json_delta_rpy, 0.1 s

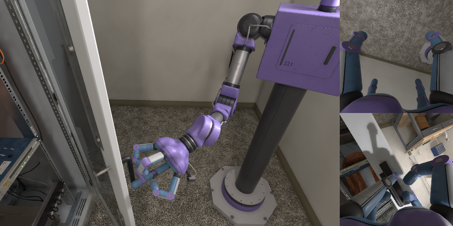R 805 -393 1043, 82 -47 -33, 39 5 92, 16, tips 0 -2 180, 34 0 132, 0 34 132, -34 0 132. L 736 258 892, 0 0 -100, 0 -100 0, 195, tips 0 110 179, 110 0 179, 0 -110 179, -110 0 179. Camera 1062 -164 1582, -70 -34 -63, -45 89 2

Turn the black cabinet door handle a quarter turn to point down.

{"right": {"position": {"x": -6.6, "y": 7.6, "z": -0.5}, "rotation": {"roll": 0.3, "pitch": 0.0, "yaw": 0.4}}, "left": {"position": {"x": 0.2, "y": -0.4, "z": 0.1}}}
